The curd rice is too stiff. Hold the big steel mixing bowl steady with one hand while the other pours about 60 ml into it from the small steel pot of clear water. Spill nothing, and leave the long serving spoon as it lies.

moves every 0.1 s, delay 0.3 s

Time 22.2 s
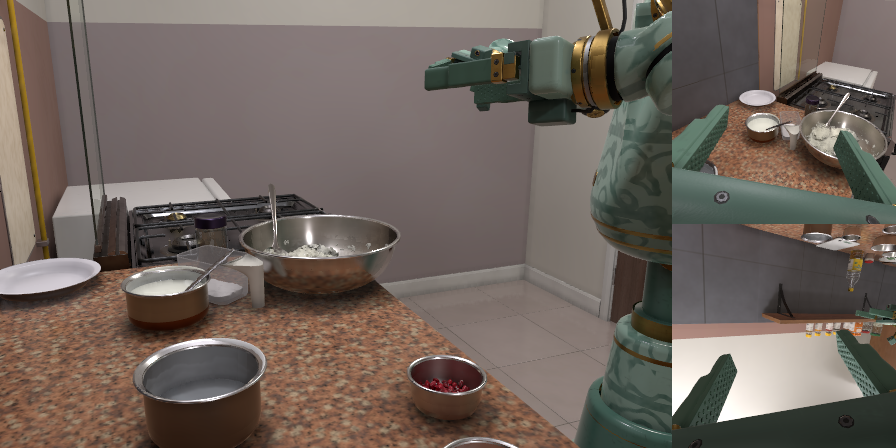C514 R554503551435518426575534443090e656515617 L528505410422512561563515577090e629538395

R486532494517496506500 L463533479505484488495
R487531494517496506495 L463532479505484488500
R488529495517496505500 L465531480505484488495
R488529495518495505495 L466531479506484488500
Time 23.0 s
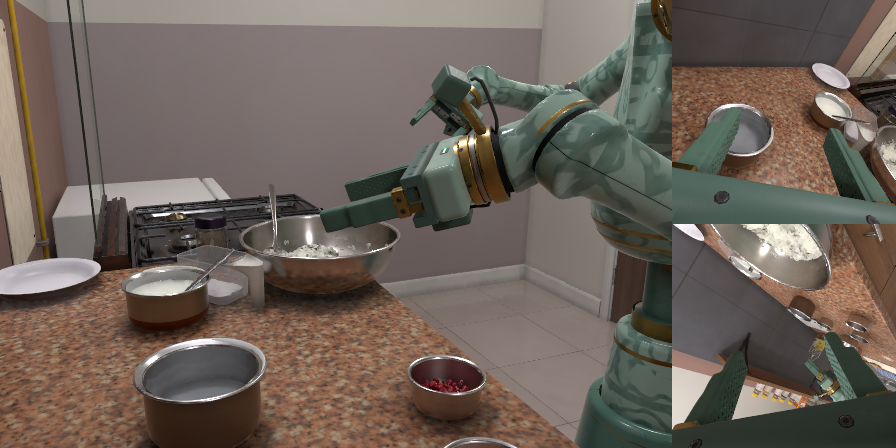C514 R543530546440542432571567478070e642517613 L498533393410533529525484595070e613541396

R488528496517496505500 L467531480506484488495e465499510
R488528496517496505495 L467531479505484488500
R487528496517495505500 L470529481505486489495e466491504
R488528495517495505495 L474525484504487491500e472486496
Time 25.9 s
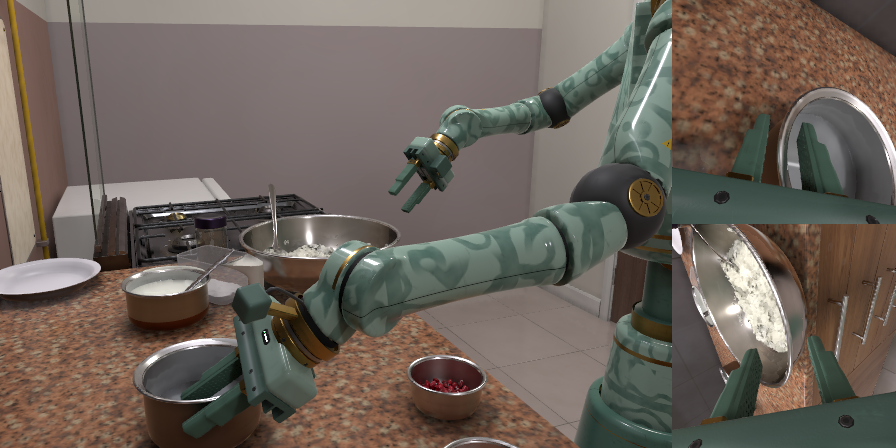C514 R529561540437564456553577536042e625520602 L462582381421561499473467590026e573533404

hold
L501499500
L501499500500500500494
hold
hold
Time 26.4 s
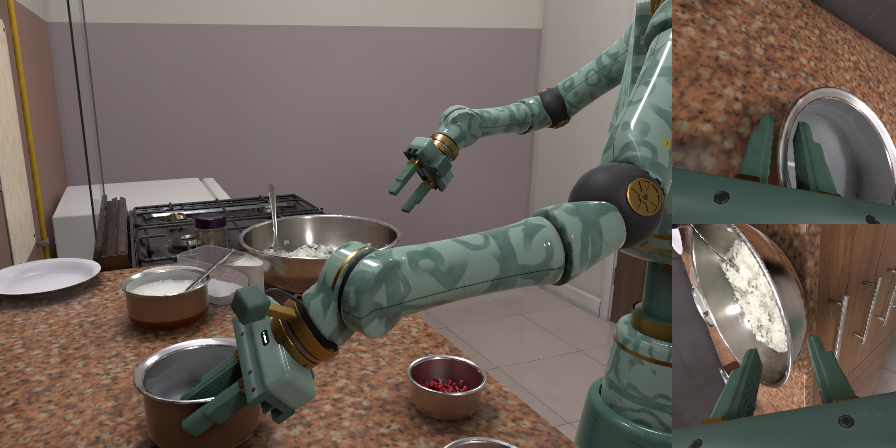C514 R529561541437564456553577536042e625520602 L462582381421561499473467590019e573533404

hold
L501500500500500500493
L501500500500500500493
L500500500499500500493
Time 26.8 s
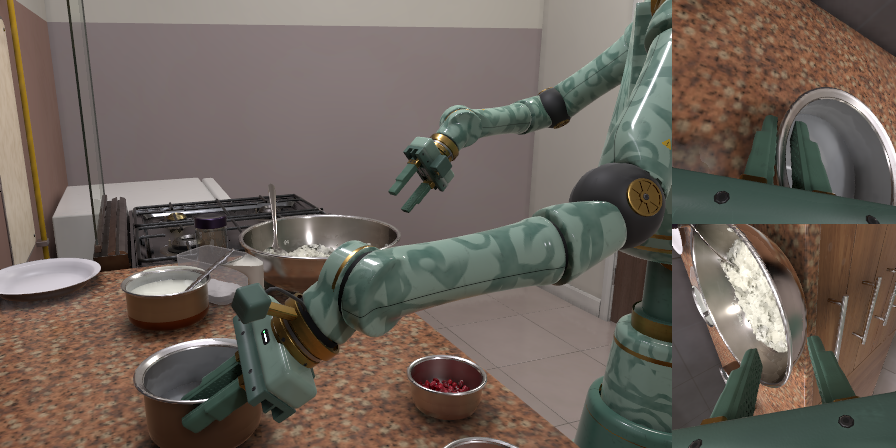C514 R529561541437564456553577536042e625520602 L462582381421561499473467590014e573533404

hold
hold
hold
hold
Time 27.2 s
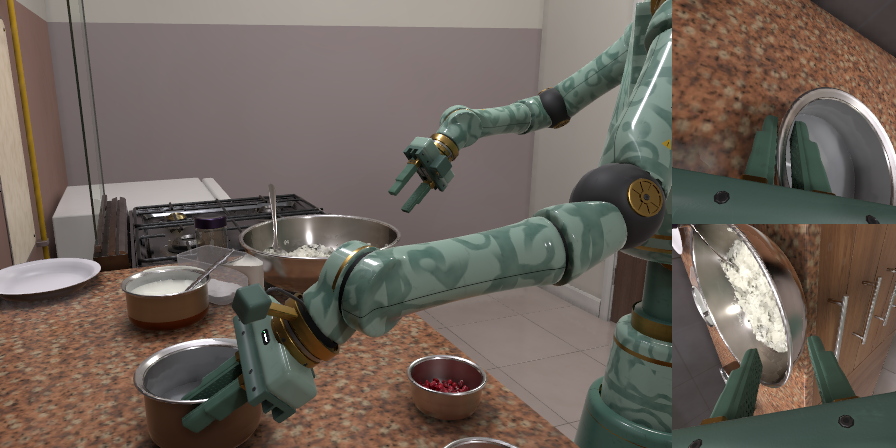C514 R529561540437564456553577536042e625520602 L462582381421561500473466590013e573533404

hold
R498504499 L500496500
R494508498 L500490500
R489514495501500500500 L500480502
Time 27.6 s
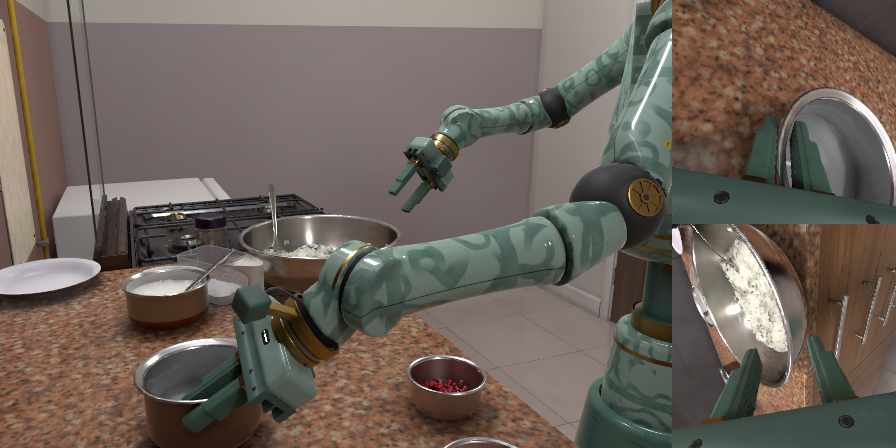C514 R529561540437564456553577536042e625520602 L462582381421561499473466590013e573533404

R486518493501500500495 L499470505501501501500
R484521491 L500458510501503501500
R483520490500500500496 L499452515501504501500e505491482
R485517491 L498451520501505501500e502488481
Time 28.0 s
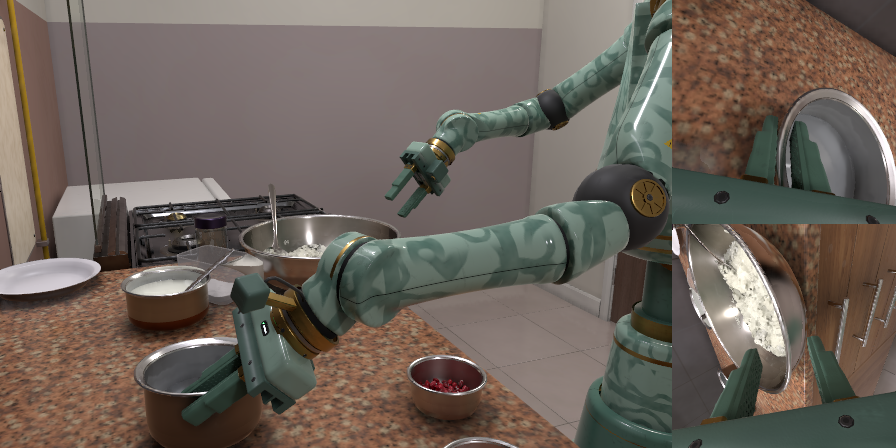C514 R526565539437564457553577537042e623521599 L462579381422562498473468591013e574534403

R488513493500500500495 L498454525501507501500
R493507496 L499463531500510501500
R496503497500500500495 L499472537500512502500
L500483544499515503500
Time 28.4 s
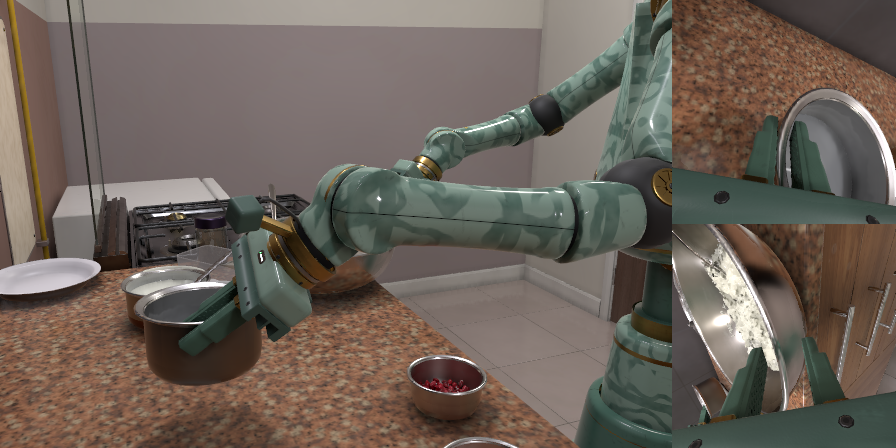C514 R519573535437565456553576537033e617524591 L461561386421562502477468592013e576530396

R500500500500500500495 L501490548499517503500
L501494550499518502500
R500499500500500501495 L501495550499518502500e492501508
R500500500 L502495551499518503500
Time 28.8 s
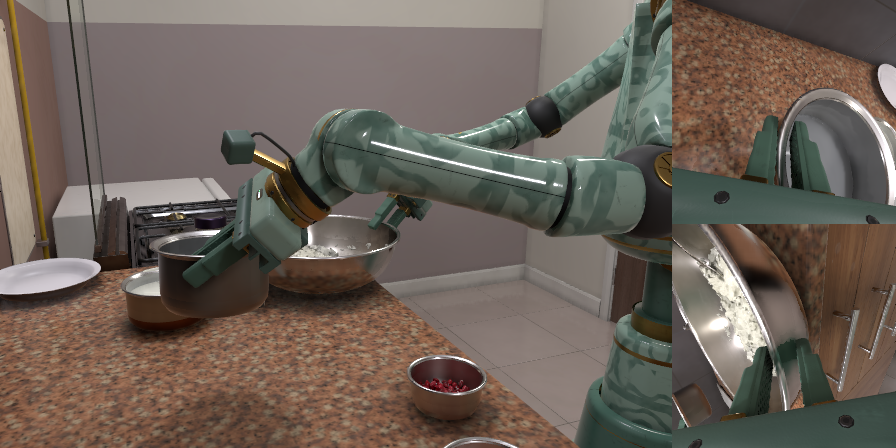C514 R517575534438565456553576537023e615524588 L460550400422561514494470595013e575527393

L502496551499518502500
L502496550499517502500
L502496550499518502500
R500500500500501500505 L503496550499518502500
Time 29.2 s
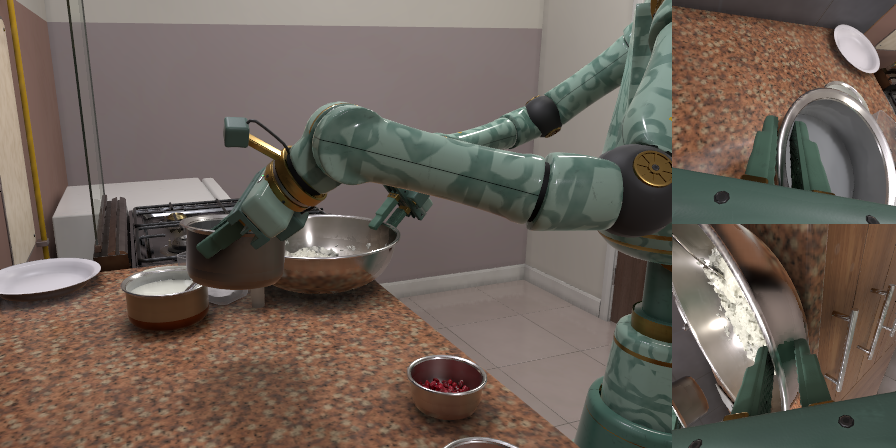C514 R517575534438565457553576538020e615524588 L460549421426559532519473594013e572528396

L502496549499518502500e485499517
R500500500499500501500 L503496549499518502500e484499520
L503496550499518502500
L503496549499517502500
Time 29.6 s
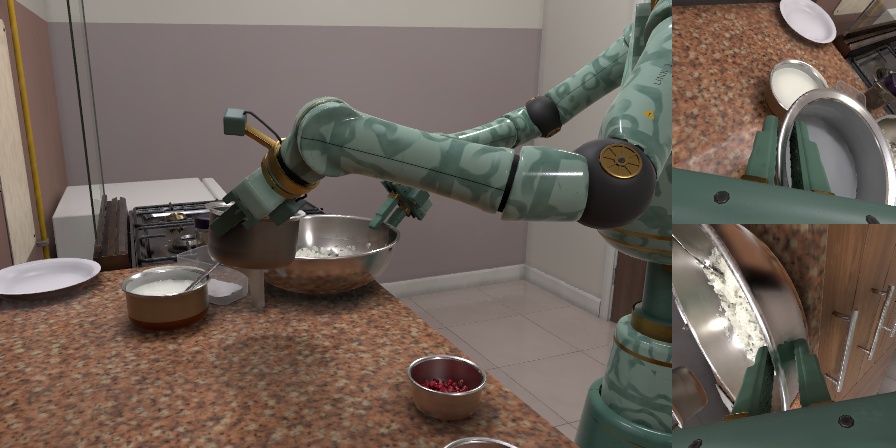C514 R517575534438565457553576538020e615524588 L460548442434558547543477587013e567526400

L503497548499517502500
L503497547498517501500
L503497546498517501500
L503496547498518502500
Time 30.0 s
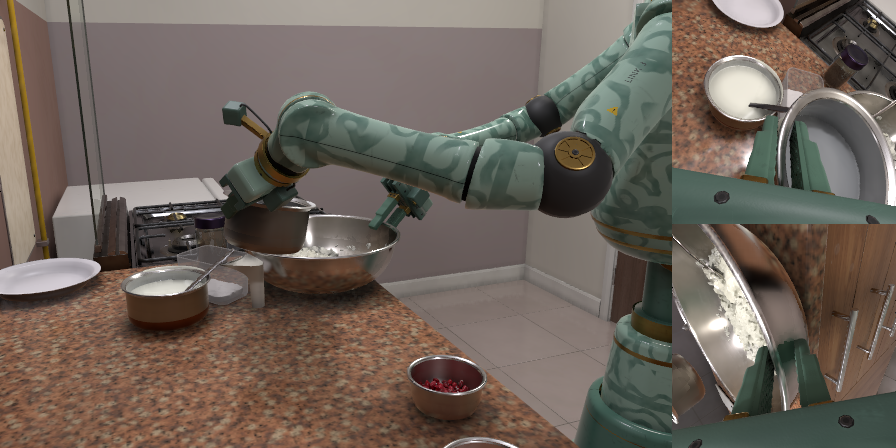C514 R517575534438565457553576538020e615524588 L461547462446558561565482574013e559525409

L503496546499517502500
L503496545498516502500
L503497542498515502500
L504497536498512504500
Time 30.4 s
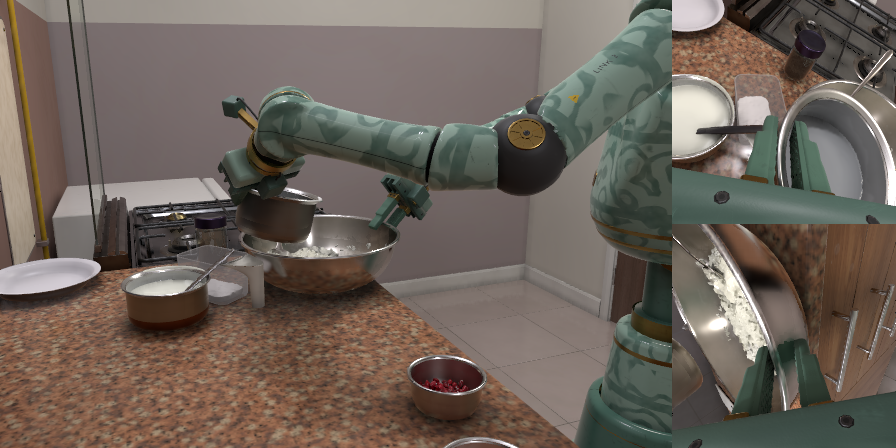C514 R517575534438565457553576538020e615524588 L461546482462559571582486555013e551521419

L505497529499508506500
L506498521499505507500e503506512
L507497515500503508500e506511505
L507497513500501509500
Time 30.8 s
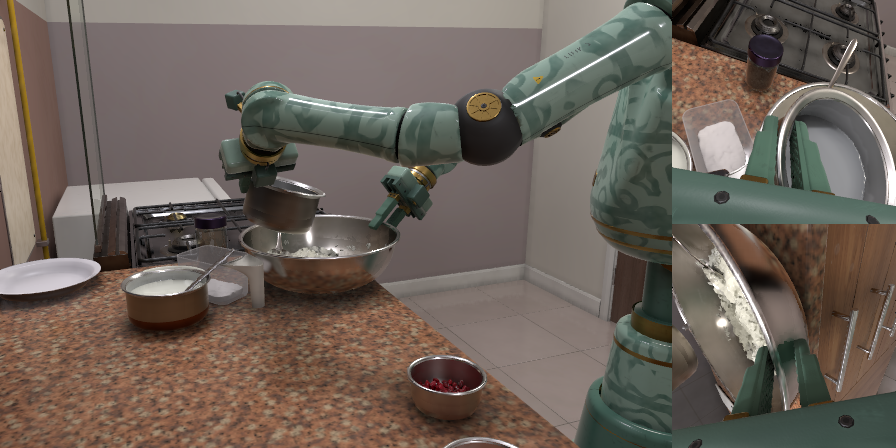C514 R517575534438565457553576538020e615524588 L462545500475560576593492536013e544514433

L507498512500500510500
L506498511500500509500
L505498509500500507500
L504497506500501505500
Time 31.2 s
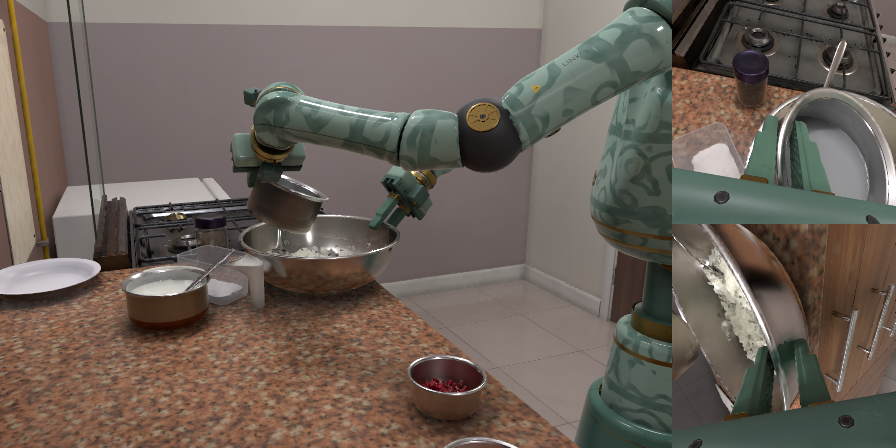C514 R517575534438565457553576538020e615524588 L464545508471558576595505532013e546518435

L504498503
L502498501501500500500
hold
hold
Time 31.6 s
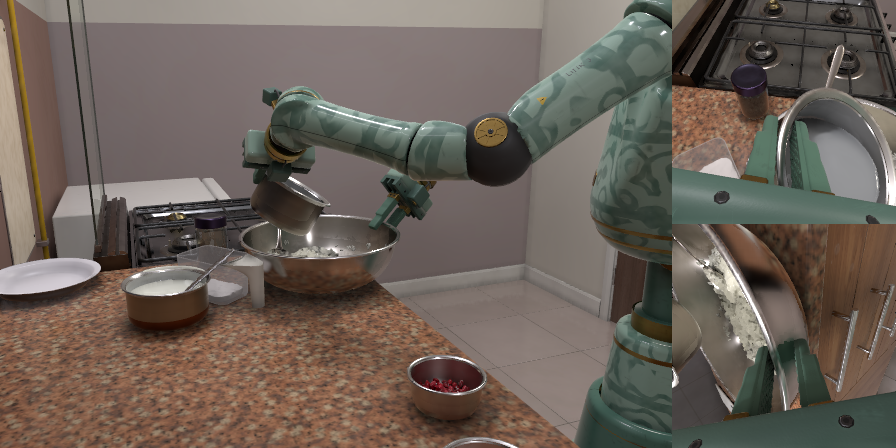C514 R517575534438565457553576538020e615524588 L466545512464555576593516532013e548522435

hold
hold
hold
L501498500
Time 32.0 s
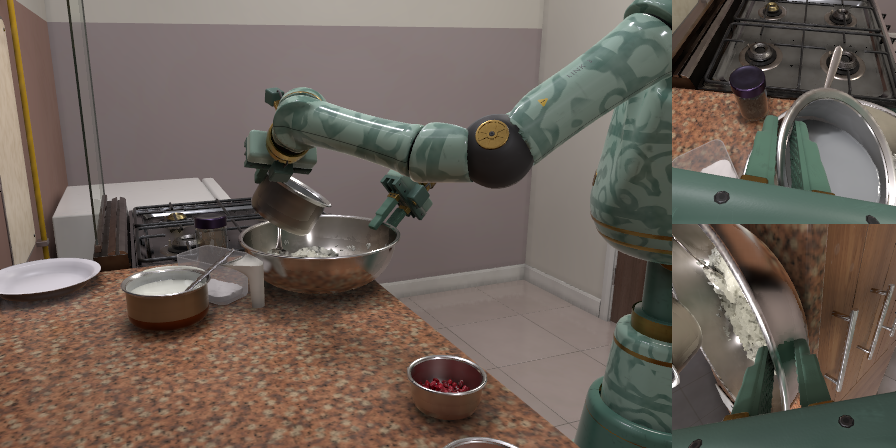C514 R517575534438565457553576538020e615524588 L466545512464554576593517532013e549523435

hold
hold
hold
hold
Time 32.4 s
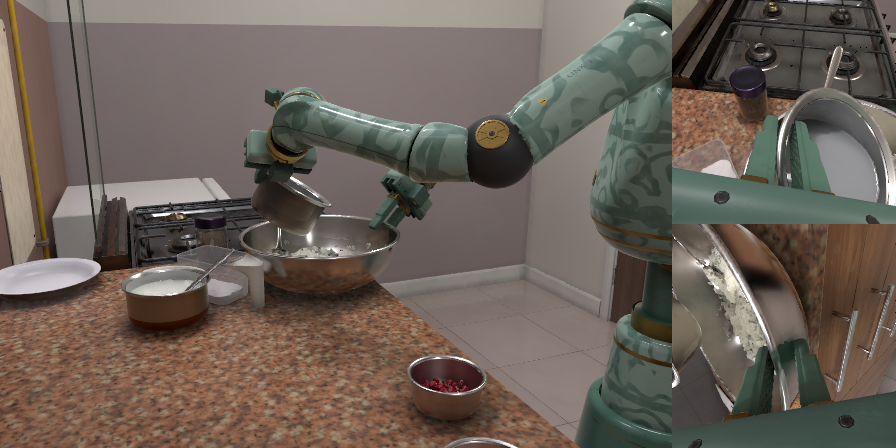C514 R517575534438565457553576538020e615524588 L466545512464554576593517532013e549522435

hold
hold
hold
hold
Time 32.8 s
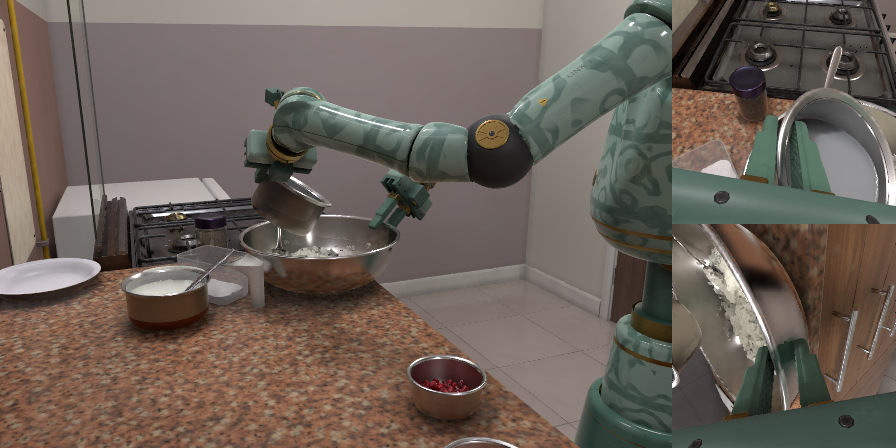C514 R517575534438565457553576538020e615524588 L466544512464554576593517532013e549522435

hold
hold
hold
hold
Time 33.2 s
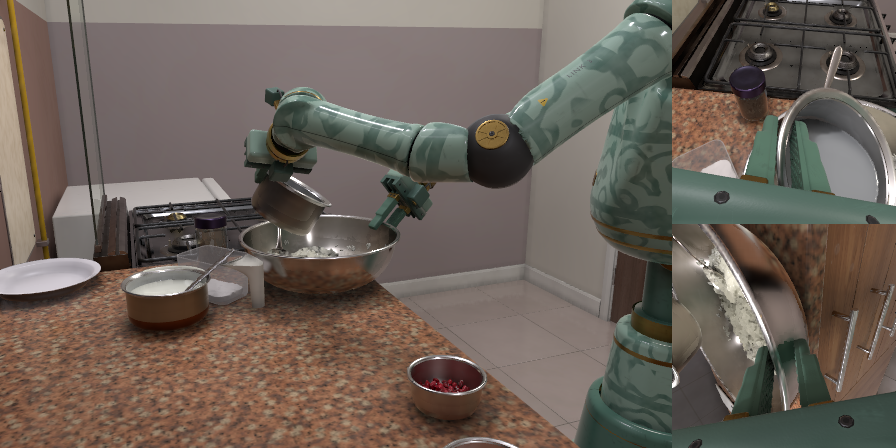C514 R517575534438565457553576538020e615524588 L466544512464554576593517532013e549522435

hold
hold
hold
hold
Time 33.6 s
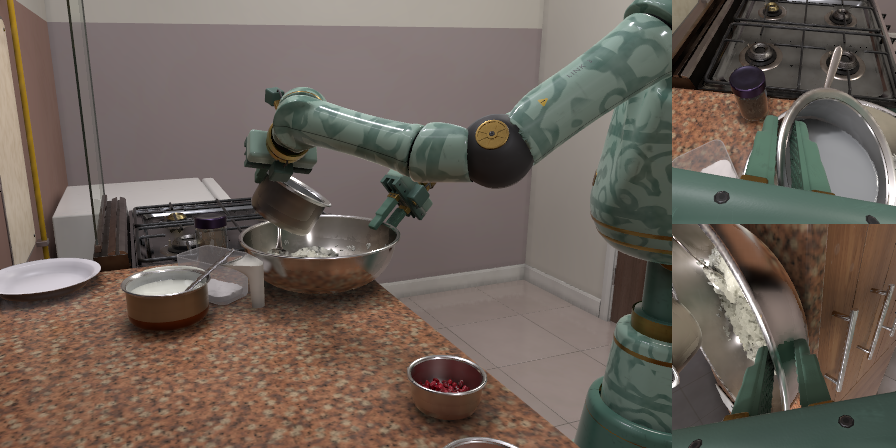C514 R517575534438565457553576538020e615524588 L466544512464554576593517532013e549522435

hold
hold
hold
hold
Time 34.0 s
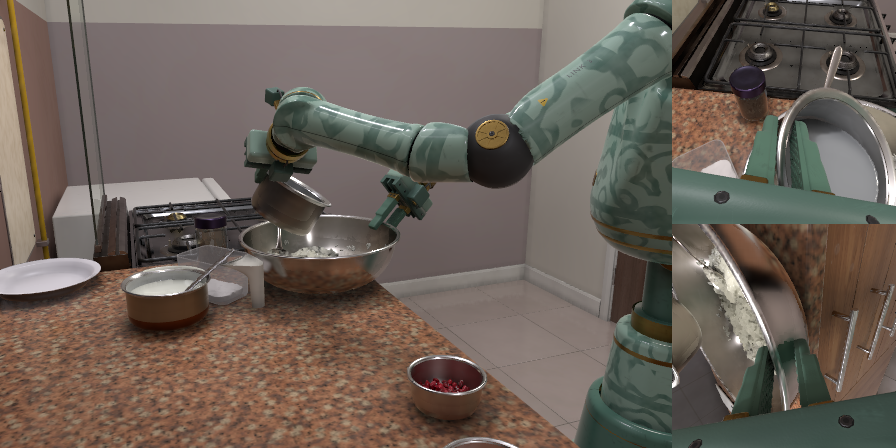C514 R517575534438565457553576538020e615524588 L466544512464554576593517532013e549522435

hold
hold
hold
hold
